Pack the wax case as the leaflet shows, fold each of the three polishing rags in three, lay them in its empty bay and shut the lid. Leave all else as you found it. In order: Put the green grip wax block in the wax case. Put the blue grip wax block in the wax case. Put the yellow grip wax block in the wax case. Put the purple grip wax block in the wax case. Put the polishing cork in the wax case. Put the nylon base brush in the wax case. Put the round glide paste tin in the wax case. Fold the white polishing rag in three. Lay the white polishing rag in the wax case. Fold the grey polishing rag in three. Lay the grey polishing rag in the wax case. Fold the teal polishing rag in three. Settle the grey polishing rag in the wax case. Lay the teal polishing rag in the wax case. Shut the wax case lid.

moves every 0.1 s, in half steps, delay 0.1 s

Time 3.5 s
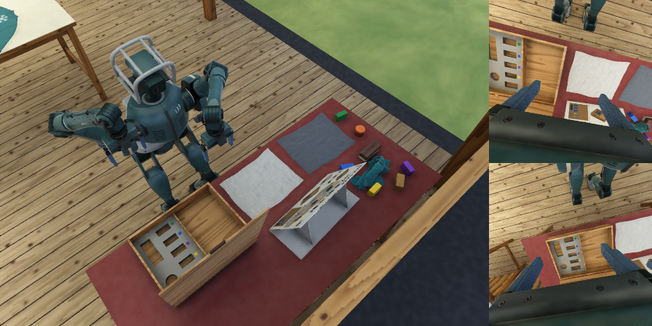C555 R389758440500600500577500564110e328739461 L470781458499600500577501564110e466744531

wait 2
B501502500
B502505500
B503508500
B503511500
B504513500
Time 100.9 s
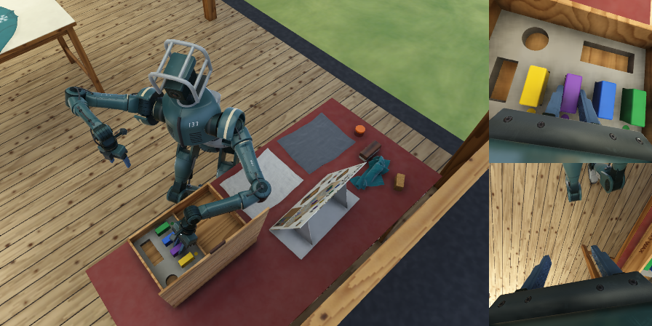C555 R352825478500600500594500467076e303778535 L421863387462587468436500577028e509823437

L502500501500500500510
hold
hold
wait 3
L505484506
L513466512
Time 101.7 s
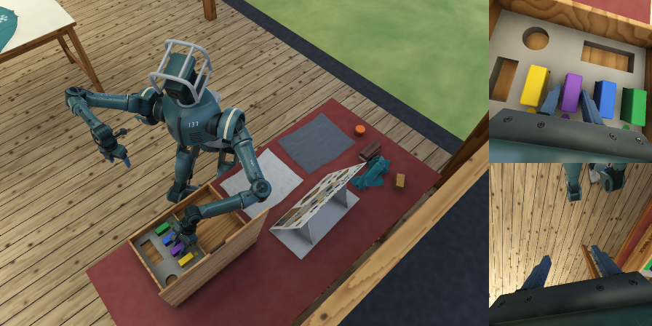C555 R352825478500600500594500467076e303778535 L421863387462587468436500577038e509823437

L522442517
L530432524
L538432531502496501500
L547440536502488501503
L555448538500484500500
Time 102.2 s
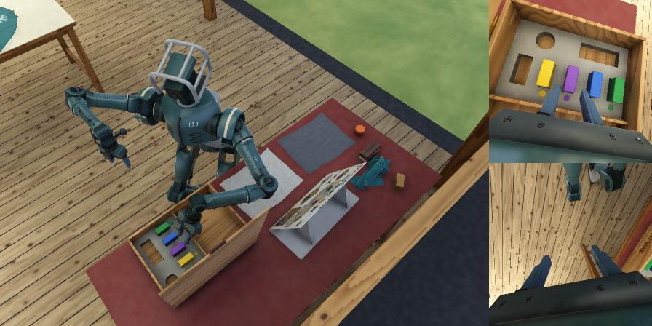C555 R352825478500600500594500467076e303778535 L429847393462587467434500575038e516817438

L560452542500482500505
L562454543500482500500
L560454542500482500500
L553460538503484499500
L545466531503486499500
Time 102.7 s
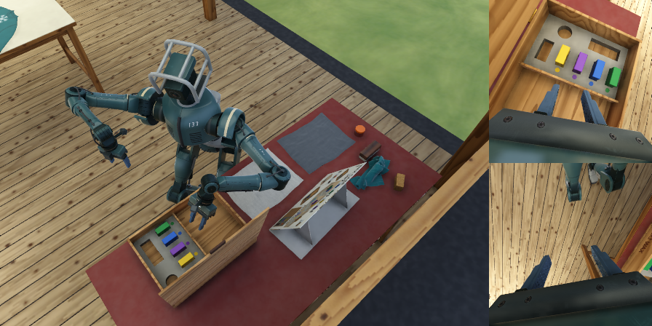C555 R352825478500600500594500467076e303778535 L444834404468586461423500563043e529811445

L535476523500490500500
L524484516500492500503
L512494508
hold
hold
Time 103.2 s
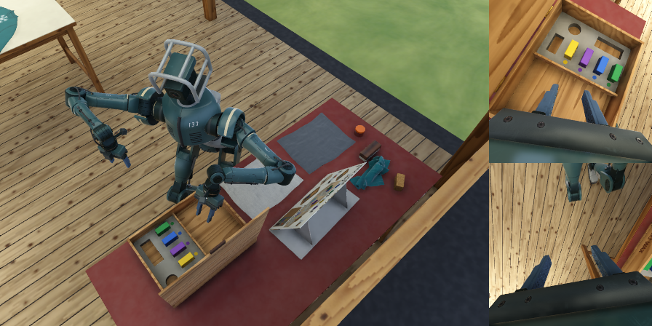C555 R352825478500600500594500467076e303778535 L451830409471587459418500558046e534809450

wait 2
B498501500
B493504500
B485509500
B476514500
B468518500
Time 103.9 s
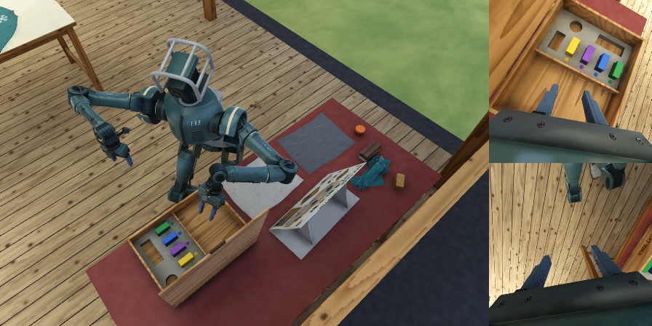C555 R355825481501600500594500467076e306778537 L454830411471587459418500558046e537809452

B461522500
B455525500
B450529499
B445532499
B441534500
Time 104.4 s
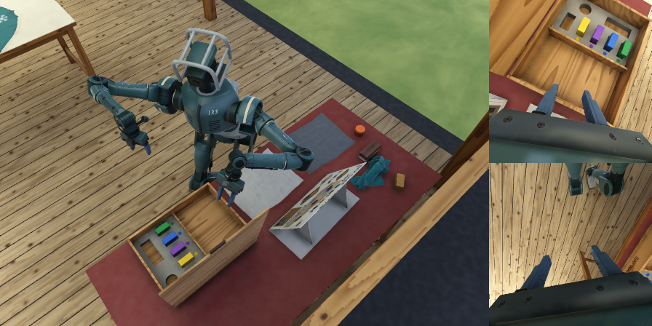C555 R375825498500600500594500467076e324778553 L474830428471587459418500558046e555809467

B438535500
B438535500
B437536499
B438535500
B441534500
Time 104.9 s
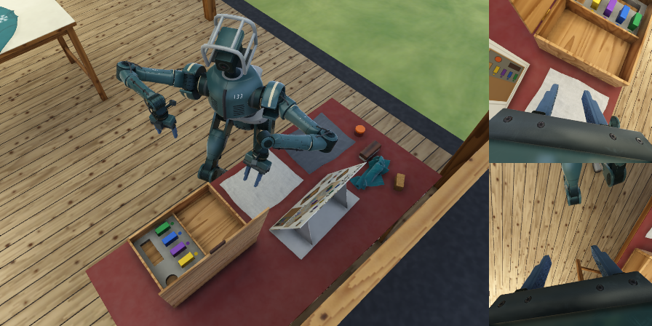C555 R407825524500600500594500466076e358778582 L506830455471587459418500558046e589809496

L498500499 B444532500
B447530499
B453527500
B458524500
B465520500
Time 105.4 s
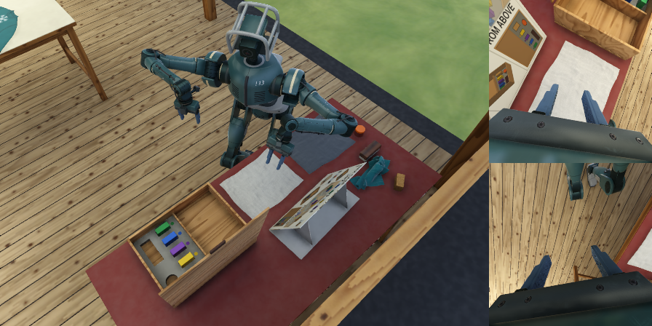C555 R430825544500600500594500466076e382778602 L529829475471587459418500558046e612809515

B473515500
B481511500
B489506500
hold
hold
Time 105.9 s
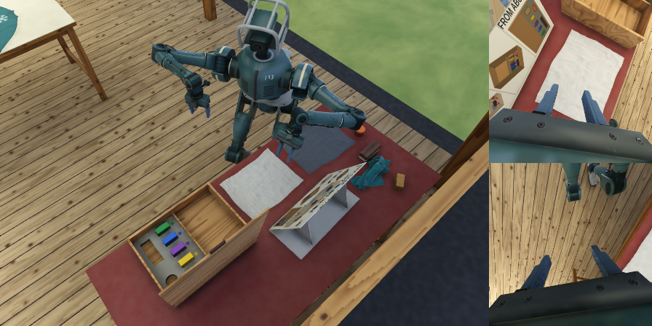C555 R438825551500600500594500466076e390778608 L537829481471587459418500558046e620809522

hold
hold
hold
L517500505500494500500
L536500511500486500505
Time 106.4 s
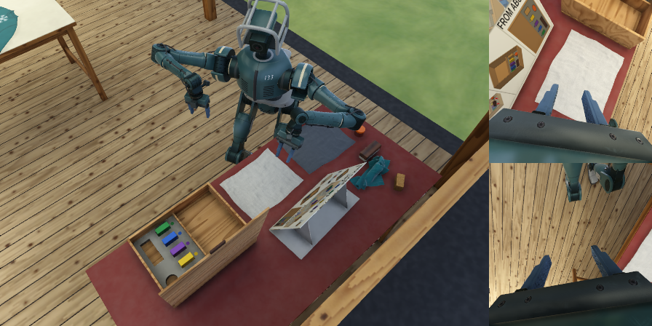C555 R438825550500600500594500466076e390778608 L538830481471587459418500557046e621808522

L561498519500476500500
L576498526500468500509
L585498529500466500500
L585498529500466500504
L583498528502466501500
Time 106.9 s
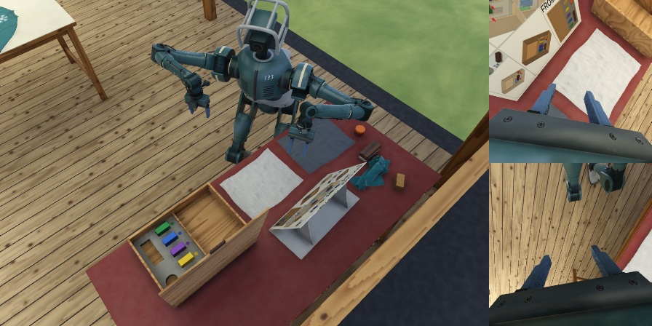C555 R438825551500600500594500466076e390778608 L557829488483586452406500533059e633805537

L583498528502466501504
L585498529501466498500
L585498529501466498504
L583498528500466500500
L585498529502464501504
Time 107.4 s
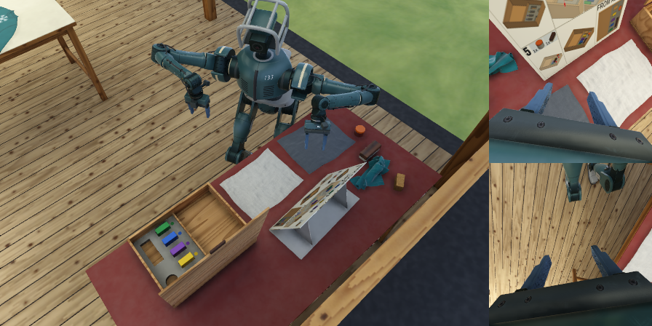C555 R438825551500600500594500466076e390778608 L579828495499586450400500502067e643801558

L585498531502466501500e517488585
L585498529500466500504e512494583
L585498529500466500500
L585498531501466498504
L583498530501466498500
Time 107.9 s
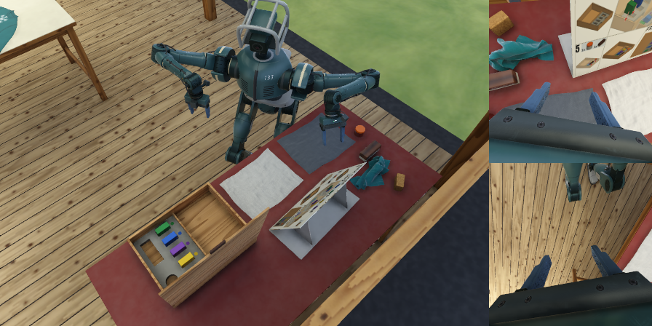C555 R438825551500600500594500466076e390778608 L601827504514587452404499472079e646798580

L584498526500466500503
L585500510500466500500
L584504493500466500503
L582510473503466499500e501496490
L582512461500466500503e502498473
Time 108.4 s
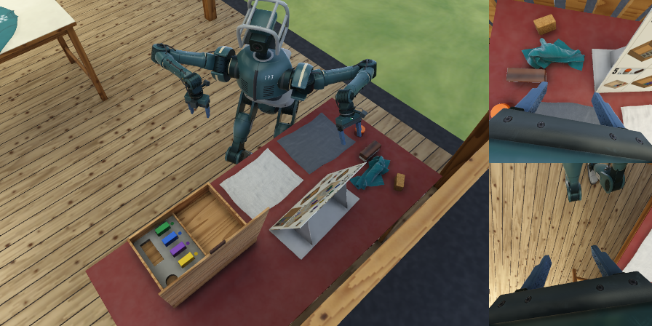C555 R438825551500600500594500466076e390778608 L621828506526587458416499446085e645796591

L581512454500466500500e503498463
L581510454500466500503
L579512456501466498500
L580512454501464498503
L580512454500466500500
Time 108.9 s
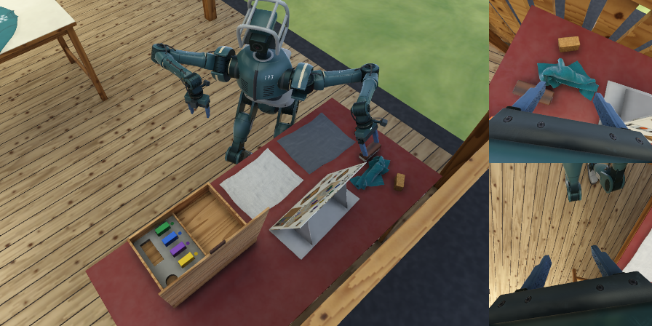C555 R438825551500600500594500466076e390778608 L645831493540587470439500421094e646795580

L580512454498466499503
L579514456498466499500
L573516456500468500500
L560532456500476500500
L545550457499486497500
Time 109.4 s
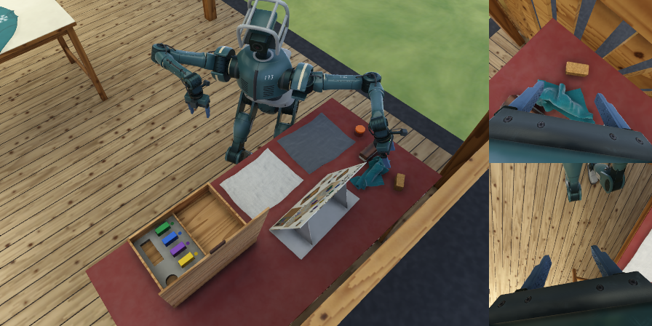C555 R438825551500600500594500466076e390778608 L663835483546587481462500407097e645797568

L528560463499494497500
L517556467
L510546476
L505532485
L502516494
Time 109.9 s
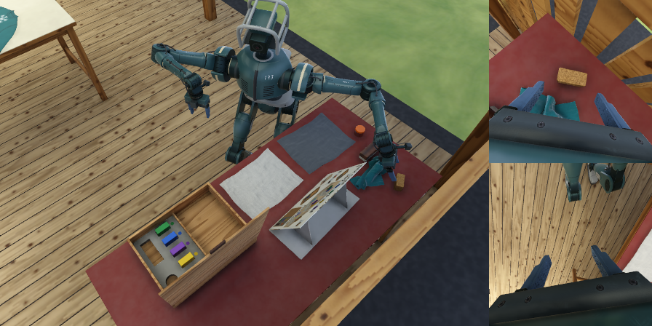C555 R438825551500600500594500466076e390778608 L670849475548586483466500406097e643800559

hold
L500500500
hold
hold
hold
L499500497
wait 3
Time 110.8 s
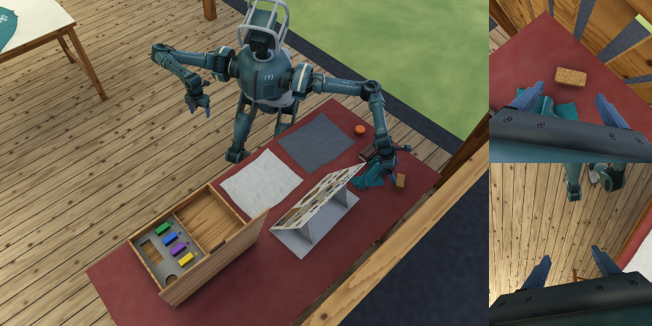C555 R438825551500600500594500466076e390778608 L670849474547586483466500406097e643800558

L507510498
L514524494
L524542491501498503500
L529552488
L529552488
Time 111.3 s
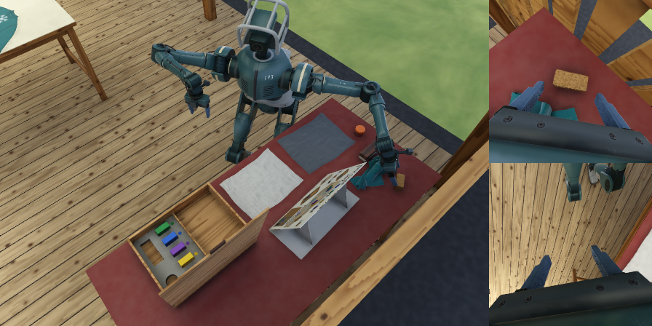C555 R438825551500600500594500466076e390778608 L674857473547587484467500406097e642801556

L526544489
L519530493
L512520495
L505510497
hold
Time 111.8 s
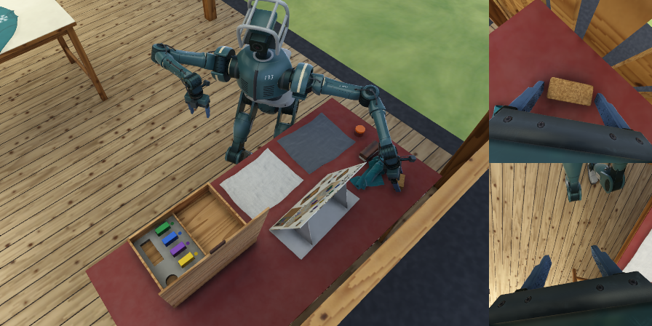C555 R438825551500600500594500466076e390778608 L679865471547587484467500406097e641803552

L500500500
hold
L500500500500498500496
hold
L500500500500500500496
hold
L500500500500500500496
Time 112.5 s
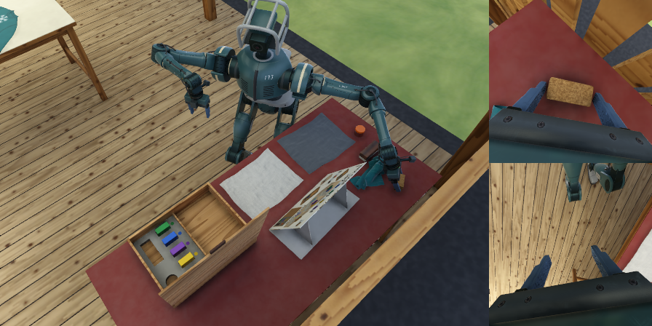C555 R438825551500600500594500466076e390778608 L679865471547587484468500405090e641803552

L500500500
L500500500500500500496
hold
L500500500500500500496
hold
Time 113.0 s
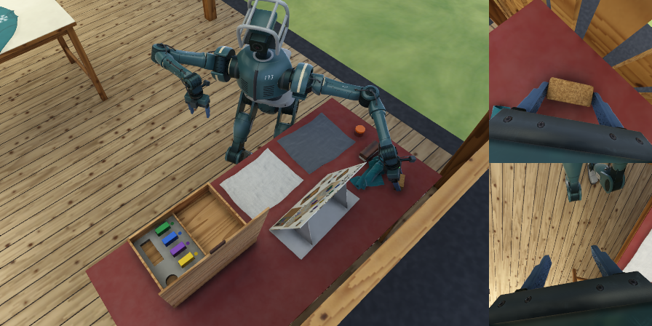C555 R438825551500600500594500466076e390778608 L679865471547587484468500405082e641803552

L500500500500500500496
hold
L500500500500500500496
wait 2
L497480501
L495458503
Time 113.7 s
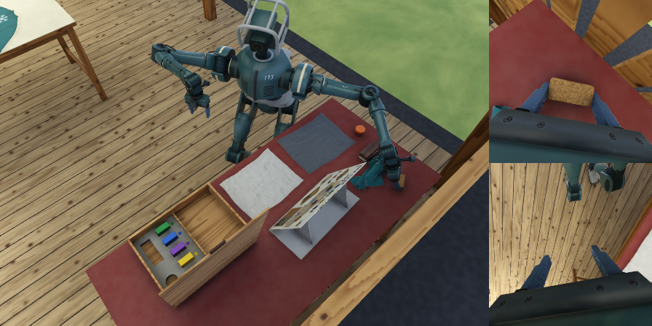C555 R438825551500600500594500466076e390778608 L679865471547587484468500405076e641803552

L491430508
L486418512500502500500
L470420522501510503500e511490531
L452434533504518508500e512490542
L440446544507522513500
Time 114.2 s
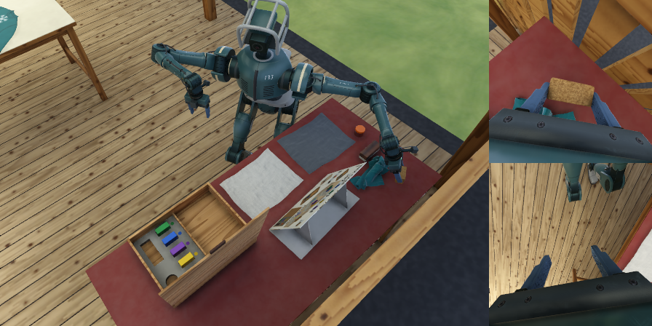C555 R438825551500600500594500466076e390778608 L673846474545588482463500407075e644800560

L433452548508524515500
L426458548508526515500
L422462549508528515500
L417474543508524513500
L411486537510520514500
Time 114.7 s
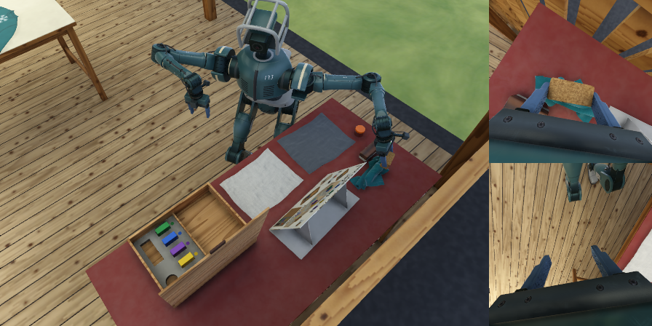C555 R438825551500600500594500466076e390778608 L657836485531593480445500416075e646797570

L404496531511520512500e501504504
L402500530510520509500e501508503
L402502530508518509500e501506498
L403502528509518511500e499504489
L402502524509518511500e498504480
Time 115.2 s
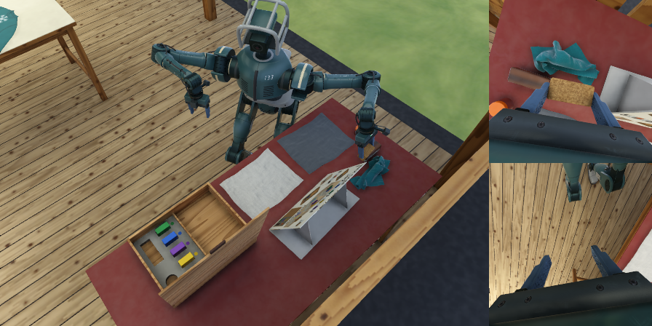C555 R438825551500600500594500466076e390778608 L633834494520596482432501427075e646798572

L404502518508518509500e497510470
L408500498e493514448
L414498475499504502500
L415498458498502499500
L417498451497502497500
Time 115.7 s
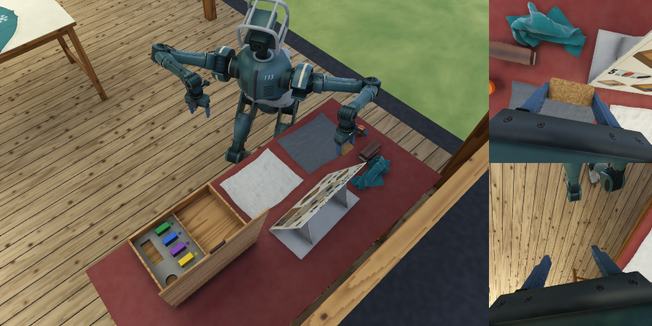C555 R438825551500600500594500466076e390778608 L609834495512598485424500435075e644800562

L418496449495500496500
L418496447495500496500
L420496448495500496500
L418496449495500496500
L416496453493500496500e439510422
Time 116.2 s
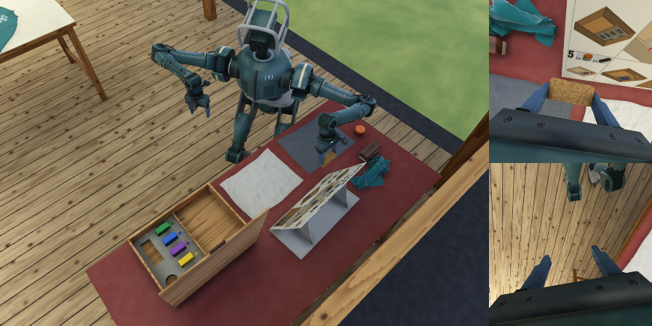C555 R438825551500600500594500466076e390778608 L585833481516597481423500436075e630807532

L415496457492500493500e438490430
Re500500500 L415496458492500493500e437472440
L412496460490500493500e435462446
L413496462490500493500e431456451
L413496462490500493500e428450456
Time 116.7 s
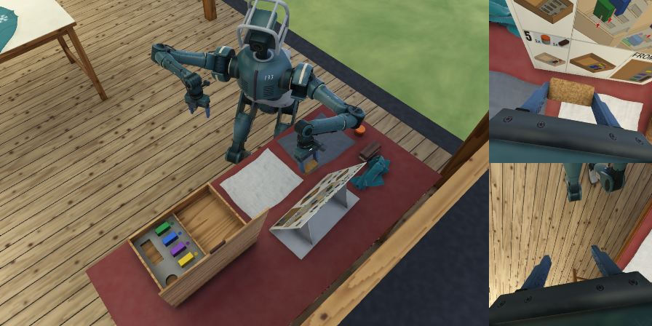C555 R438825551500600500594500466076e390778608 L565832470521595475423500436075e616802518

L413496462490500493500e422452461
L413496462490500493500e418454466
L413496462490500493500e412468468
L413494462490500493500e408482471
L423498465492502493500e416488480
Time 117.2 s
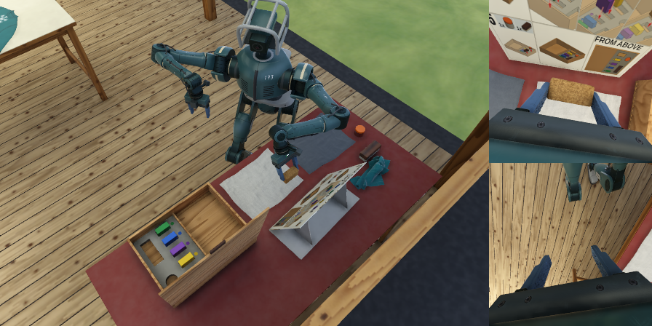C555 R438825551500600500594500466076e390777608 L542831460528590467424500435075e594791508

L436498471491502495500e429492486
L454496479492500498500
L466498487496500499500
L483500493
hold
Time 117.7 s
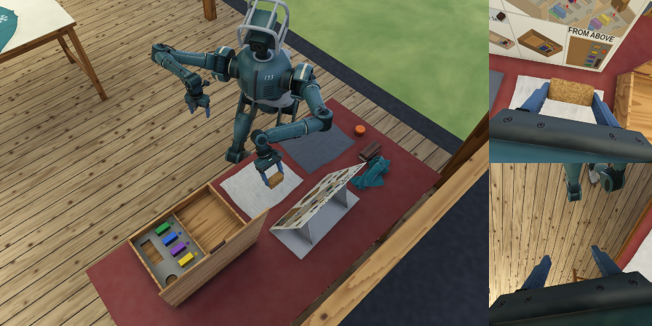C555 R438825551500600500594500466076e390778608 L526831453532587462423500436075e576789504

L500500500498500499500
hold
hold
B501499500
B504498500
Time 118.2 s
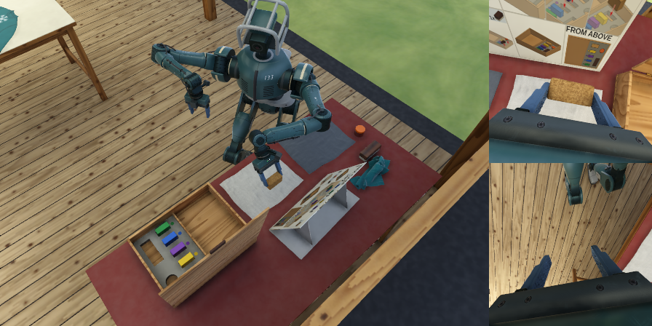C555 R438825551500600500594500466076e390778608 L526831453532586461423500436075e576789504

L500500500 B510494500
B518490500
B527485500
B534481500
B540477500
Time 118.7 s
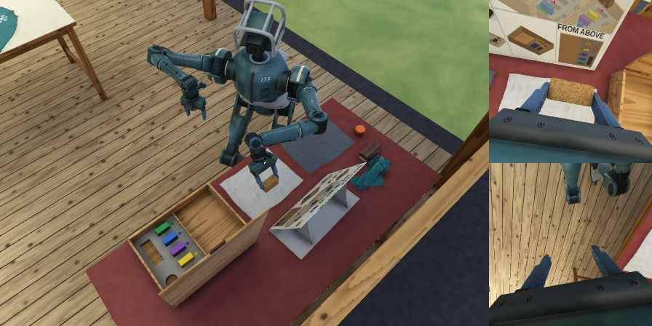C555 R432825546500600500594500466076e384778603 L520831448532586461423499436075e571789499

B546475500
B551472500
B556469501
B559467501
B561465500
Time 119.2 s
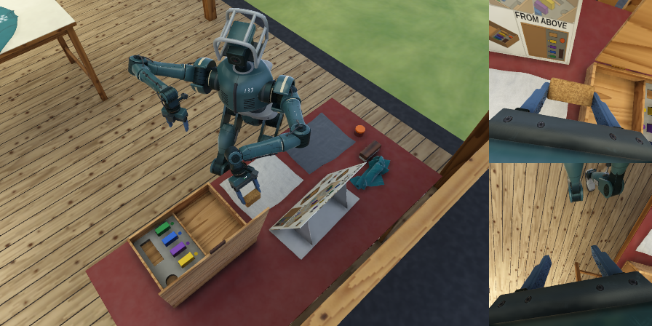C555 R410825527500600500594500467076e362778585 L499831430532586461423500436075e549789481

B563465500
B564464500
B563465500
B561466500
B559467501
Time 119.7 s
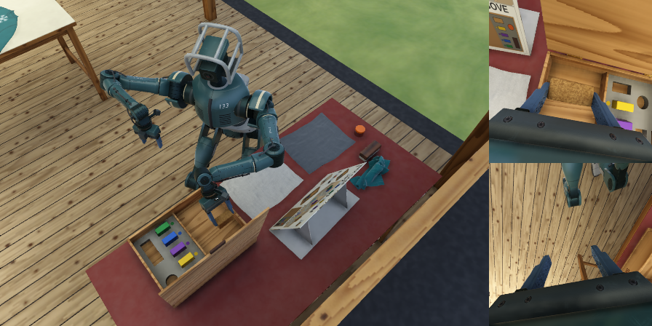C555 R381825502500600500594500467076e333778560 L470831405532586461423500436075e520789457

B556468501
B552471500
B547474500
B541477500
B535480500
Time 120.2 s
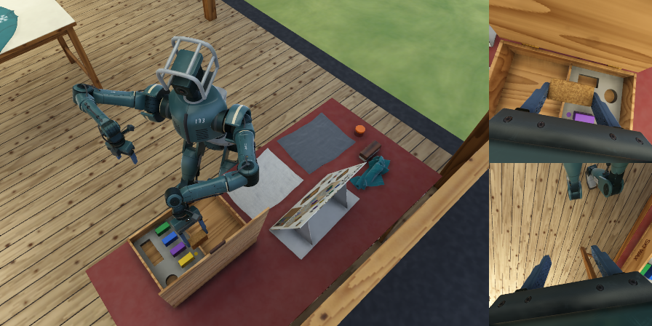C555 R357825481501600500594500467076e309778539 L445831384532586461424500436075e496789435

B528484500
B521488500
B513493500
hold
hold
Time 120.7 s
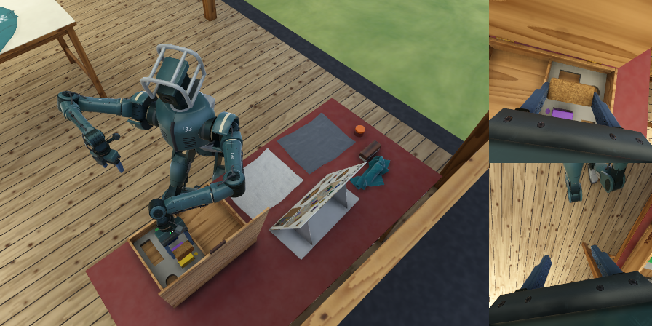C555 R345825471501600500594500467076e297778529 L433831374532586461424500435075e484789425

hold
hold
hold
hold
hold
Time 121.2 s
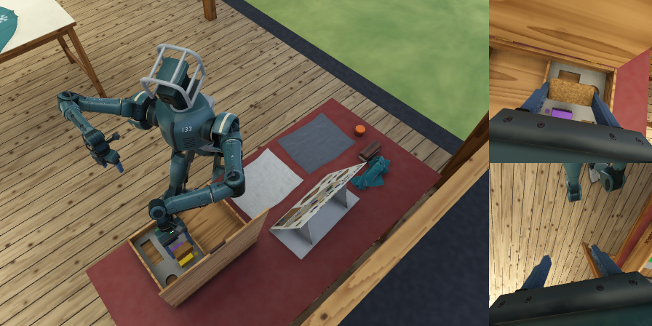C555 R345825471500600500594500467076e297778529 L433831374532586461424500436075e484789425

L507512492
L514528481
L524546470
L530558465
L530566465
L524570470500502500500
